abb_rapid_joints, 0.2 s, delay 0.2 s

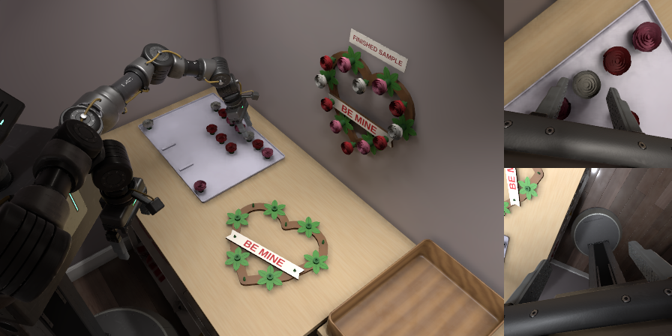R joints 135 0 -86 116 -69 41 -145, 316 21 418, 0 0 -100, 0 -100 0, 110. L joints 62 85 -92 59 -44 21 71, 382 790 66, 34 -1 -94, -2 -100 0, 56. Torso joints 773. Base. Camera 700 -454 1190, -16 67 -72, 98 22 -2
T_ROB_R: MoveAbsJ [135.0,0.2,-86.5,116.1,-69.0,40.9,-144.7], vmax, fine, tool0;
T_ROB_R: g_MoveTo 110.0;
T_ROB_L: MoveAbsJ [62.1,85.3,-91.8,58.7,-43.7,20.6,71.1], vmax, fine, tool0;
T_ROB_L: g_MoveTo 56.0;
Set_torso [773.4];
Set_base [0.0,0.0,0.0];

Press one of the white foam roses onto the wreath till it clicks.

T_ROB_R: MoveAbsJ [135.0,0.1,-86.5,116.0,-69.1,40.9,-144.8], vmax, fine, tool0;
T_ROB_L: MoveAbsJ [60.8,83.8,-92.3,57.0,-41.9,21.3,71.4], vmax, fine, tool0;
